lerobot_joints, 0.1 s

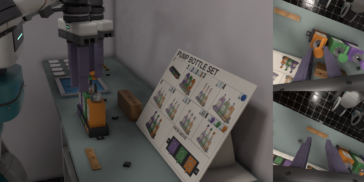R joints 134 60 -106 126 -60 96 40, 320 -240 229, 0 0 -100, -42 91 0, 37. L joints 112 4 -89 90 -68 92 124, 372 -56 208, 0 0 -100, -60 80 0, 27. Torso joints 328. Base. Camera 307 -1092 509, 18 93 -33, 98 -18 2
{"right_j1.pos": 134.3, "right_j2.pos": 60.3, "right_j3.pos": -106.3, "right_j4.pos": 126.3, "right_j5.pos": -59.7, "right_j6.pos": 95.8, "right_j7.pos": 39.7, "right_grip.pos": 29, "left_j1.pos": 112.2, "left_j2.pos": 3.9, "left_j3.pos": -89.5, "left_j4.pos": 90.5, "left_j5.pos": -68.0, "left_j6.pos": 91.7, "left_j7.pos": 123.6, "left_grip.pos": 21, "t1.pos": 327.6, "forward.pos": 0.0, "left.pos": 0.0, "turn_left.pos": 0.0}

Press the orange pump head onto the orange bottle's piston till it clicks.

{"right_j1.pos": 134.3, "right_j2.pos": 60.3, "right_j3.pos": -106.3, "right_j4.pos": 126.3, "right_j5.pos": -59.6, "right_j6.pos": 95.8, "right_j7.pos": 39.7, "right_grip.pos": 29, "left_j1.pos": 112.1, "left_j2.pos": 3.8, "left_j3.pos": -89.5, "left_j4.pos": 90.4, "left_j5.pos": -67.9, "left_j6.pos": 91.8, "left_j7.pos": 123.5, "left_grip.pos": 12, "t1.pos": 327.6, "forward.pos": -0.2, "left.pos": 0.0, "turn_left.pos": 0.0}
